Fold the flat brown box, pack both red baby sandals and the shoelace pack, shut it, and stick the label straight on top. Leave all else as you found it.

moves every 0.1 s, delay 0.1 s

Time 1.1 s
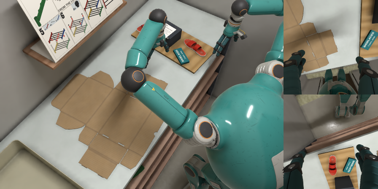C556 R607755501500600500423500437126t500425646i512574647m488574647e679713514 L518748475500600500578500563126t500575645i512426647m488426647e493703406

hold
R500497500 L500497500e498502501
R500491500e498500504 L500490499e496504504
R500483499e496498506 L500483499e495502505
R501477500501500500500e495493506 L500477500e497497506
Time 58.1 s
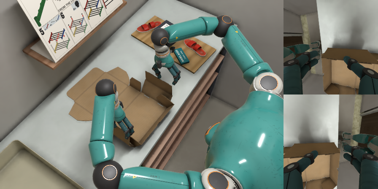C556 R529755447520597488583477449066t500458646i512541647m488541647e586707481 L482754384518597483427524564065t500542645i512459647m488459647e476705319

R487501482 L513501518t500501500
R493500491 L507501509501500500500
R498500497
L500500500
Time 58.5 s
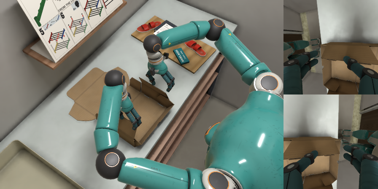C556 R523755439521597487582475449066t500458646i512541647m488541647e578707477 L488754392518597484427524564065t500542645i512459647m488459647e477705327

Rt500500499
R501500501t500504500i500496500m500496500 L499500499
R505500507t500512500i500488500m500488500 L495500493
R511500515t500512500i500488500m500488500 L489500485
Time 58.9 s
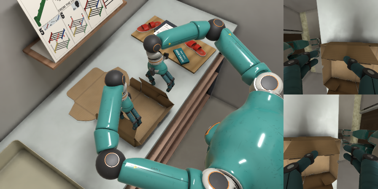C556 R523755439521597487582476449065t500459645i512541647m488541647e578707477 L488754392518597484427524564066t500542645i512459647m488459647e477705327

R519501525t500512500i500488500m500488500 L481501475
R525503534t500504499i500497499m500497499 L475503466
R528507538t500514497i500489498m500490498 L472507461
R526507536500499500500t500523492i500482495m500483495 L474507463
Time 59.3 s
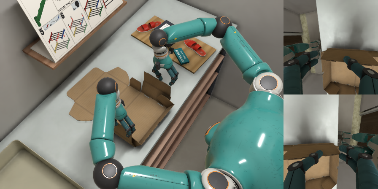C556 R530755449521597487582476449040t500471645i512528647m488528647e588707482 L480754382518597484427524564066t500542645i512459647m488459647e476706317

R516496527501497501500t500522492i500482495m500482495 L482496476500500499500
R504484517501493501500t500493503i500504502m500503502 L493485493502500499500
R488487508501485503500t500484506e492486495 L504490512504499499500
R476499503501477504500e480490492 L512502525506498499500e500499511
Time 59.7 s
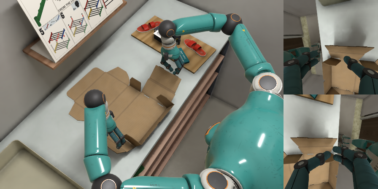C556 R537754461520597488585477453006t500490639i512513643m488514643e597707486 L473753372519597486427523565066t500542645i512459647m488459647e476705307

R471505502501474505500i500505501e477498491 L515508532508498498500e499502513
R471505502501474505500 L516508532508497498500e499506513
R472505502501473505500m500501500 L517509532508497498500e499508513
R471505502501473505500 L517509532508498498500
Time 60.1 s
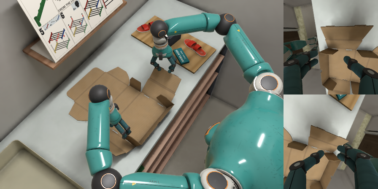C556 R526754462517599496598483487033t500474645i512525647m488524647e589705482 L479755384522598496426519564066t500542645i512459647m488459647e475707312

R471505502500474506500 L516509531508498498500
R472506502500474505500 L516510531508498497500
R472505502501474505500 L516508532508498498500
R471504502501473506500 L516509532508498498500
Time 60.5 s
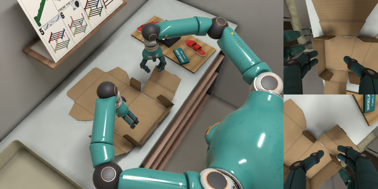C556 R514756464510599501596490526034t500474645i512525647m488525647e580707478 L486759398525596508424514564066t500542645i512459647m488459647e475710319

R472504502501473506500 L516509531508498498500
R472505502501474506500 L516509531508497498500
R473506502501475505500 L516510531508497498500
R474507503500477504500 L516513530508498498500
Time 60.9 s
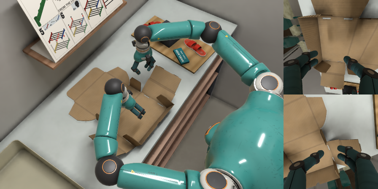C556 R501759464501600504579497561034t500474645i512525647m488525647e573709474 L493762412527594520422509563066t500542645i512459647m488459647e476715326

R480512503498483502500 L516521527506499499500
R486517503497490499500 L515530524503499499500
R492520504497495497500 L514536521
R495520503497498495500 L513536518501500500500
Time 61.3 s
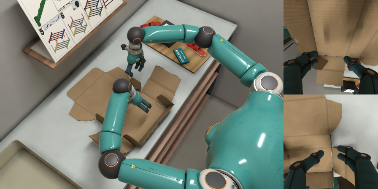C556 R492764466498600501561500580034t500474645i512525647m488525647e567712469 L500771424529591528421506561066t500542645i512459647m488459647e477721333

R497515502497500496500 L510527513
R498509501498501498500 L506517507
R499504501 L503507503
hold
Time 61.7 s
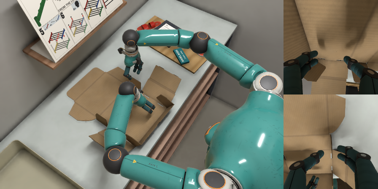C556 R490770467504600497560500580034t500474645i512525647m488525647e563715466 L504783430529591529421506562066t500542645i512459647m488459647e479728339

R500500500 L500500500
hold
R500501500t500504500i500496500m500496500 L500501500
R500504500499500499500t500505500i500495500m500495500 L500504499
R500509500499500498500t500505500i500495500m500495500 L500509499
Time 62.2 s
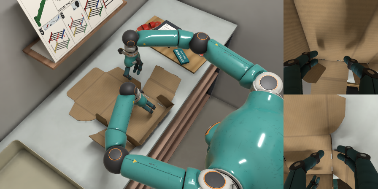C556 R490771467504600497560500580031t500476645i512524647m488524647e563716465 L505784431529591529421506561066t500542645i512459647m488459647e479728339

R500517499499500497500t500505500i500495500m500495500 L499516498
R500522500498500497500t500505500i500495500m500495500 L499520498
R500521499t500505500i500495500m500495500 L500519499500501500500
R500515499499500499500t500505500i500495500m500495500 L500516500
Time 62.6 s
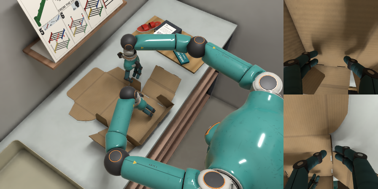C556 R491778466508600494560500580019t500482645i512518647m488518647e560719463 L505791430529591529421506562066t500542645i512459647m488459647e480731339

R501510499t500505500i500495500m500495500 L500511500
R501507500t500505500i500495500m500495500 L500510499
R500504501t500505500i500495500m500495500
Rt500505500i500495500m500495500 Li500501501
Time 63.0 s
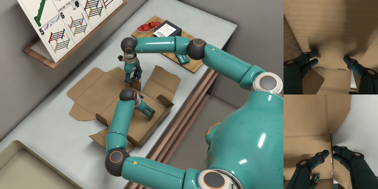C556 R491782466509599494560500580008t500488645i512512647m488512647e560722463 L505793430530591530422505562066t500542645i512458646m488459647e480733339

Rt500505500i500494500m500494500
Rt500505500i500494500m500494500 Li500502501
Rt500502499i500498499m500498499 Lt500501501
Rt500505497i500497498m500497498 Li500502502
Rt500508495i500495496m500495496
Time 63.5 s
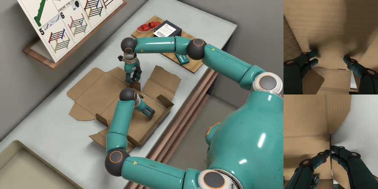C556 R491782466509599494560500580000t500491646i512508648m488508648e560722463 L505793430530591530422505562066t500542645i512458646m488459647e480733339

Ri500494497m500494497 L501510499i500503502
Rt500508496i500493497m500493497
Rt500508497
Lt500502500
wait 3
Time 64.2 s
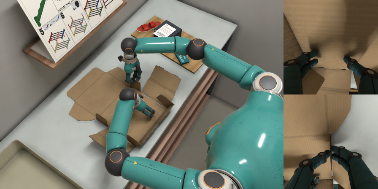C556 R491783466509599494560500580000t500492645i512508646m488508646e560722463 L505792430530591529422506562066t500542645i512459647m488459647e480733339

R498499501
R498499502
Lt500501501
hold
hold
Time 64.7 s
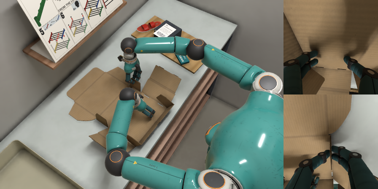C556 R491783466509599494560500580000t500492645i512508646m488508646e560722462 L505792430530591529422506562066t500542646i512459647m488459647e480733339

R500498501501501501500
R501497499502501503500t500507497i500494498m500494498
R504495497503500505500
R506494495504500506500
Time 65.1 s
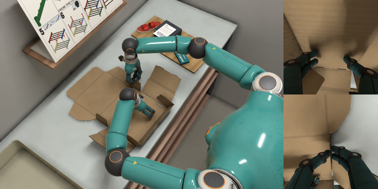C556 R491782465506600496560500580000t500492645i512508647m488508647e562722464 L505792430530591529422506562066t500542646i512459647m488459647e480733339

R508494494505500506500t500506497 Lt500502500i500503500
R509494493505500507500
R510494492505500507500i500495498
R511495491505500507500m500495498
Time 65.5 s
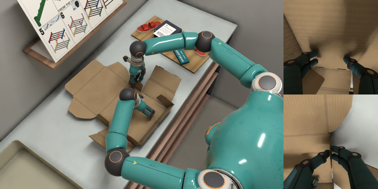C556 R495780463495600504560500580000t500492646i512508647m488508647e570720472 L505792430530591529422505562066t500542645i512458646m488459647e480733339

R511496491505500507500 Li500504501
R511497491505500507500
R511499491505500507500
R512500491505500506500
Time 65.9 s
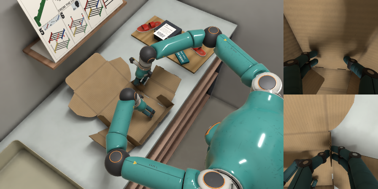C556 R499778460484598513560500580000t500492646i512508647m488508647e577718478 L505792430530591529422505562066t500542645i512458646m488459647e480733339

R512501491505500506500
R511502491505500507500
R511504491505500507500 Lt500503500
R512505491505499506500 Li500505501
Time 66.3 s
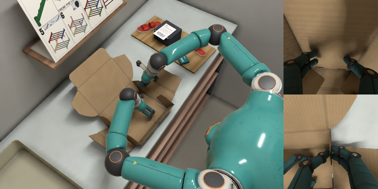C556 R503779457473594521561500580000t500492645i512508647m488508647e583718481 L505792430530591529422505562066t500542645i512458646m488459647e480733339

R512506491505499506500e507499504
R511507491505500506500 Le500501501
R510508492505500506500
R510509492505500506500 Lt500502501
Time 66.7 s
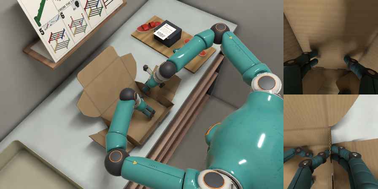C556 R507780453463588528560500580000t500491645i512508647m488508647e586718483 L505792430530591529422506562066t500543645i512459646m488459647e480733339

R510511492505500506500
R509512493505500506500
R508512494505500506500 Lt500502501
R507513495504500504500
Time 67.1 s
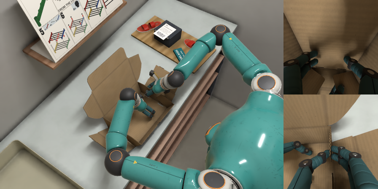C556 R510783451453581535560500580000t500491645i512508646m488508647e588721483 L505792430530591529422505562066t500542646i512459646m488459647e480732339

R505513497502500502500
R502512498
R500510500 Lt500501500
Li500504502
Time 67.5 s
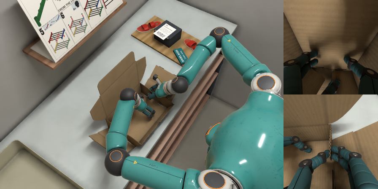C556 R512786449450578537560501580000t500492645i512508646m488508647e588724483 L505792430529591529422505562066t500543646i512459646m488459647e480732339

hold
hold
L500507500t500496500i500506500m500505500
L500502500t500495500i500505500
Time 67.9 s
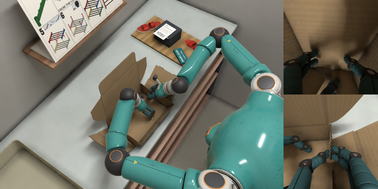C556 R512786449450578537560501580000t500492645i512508646m488508647e588724483 L505792430530591529422506562066t500543646i512460647m488459647e480732339

L500492500m500505500
L499482499501501501500t500495500i500505500m500505500
L498476497503504503500t500495500i500505500m500505500
L496477494505508504500t500495500i500505500m500505500
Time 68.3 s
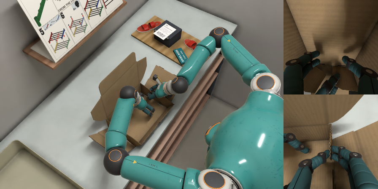C556 R512786449450578537560501580000t500492645i512508646m488508647e588724483 L505787429529591529423505563056t500538646i512465647m488465647e479730338

L495479491508513506500t500495500i500506500m500505500
L493482488510516508500t500495500i500506500m500505500
L493483487511518508500t500495500i500506500m500505500
L493483486510518508500t500495500i500506500m500505500
